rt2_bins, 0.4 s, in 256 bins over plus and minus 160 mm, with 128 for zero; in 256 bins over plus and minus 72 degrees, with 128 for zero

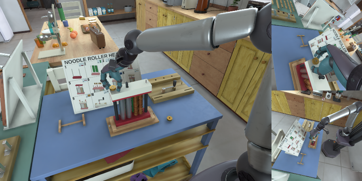R 533 279 243, -1 -2 -100, 75 66 -2, 37, tips 15 21 124, 24 72 125, 7 73 125, -10 40 66, -21 39 59. Base. Camera -16 361 645, 75 -25 -61, -34 -94 -3

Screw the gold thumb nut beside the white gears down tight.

0 128 128 129 128 127 204 157 128 128 128 128 128 128 128 128 128 128 128 128 128 128 128 128 128 128
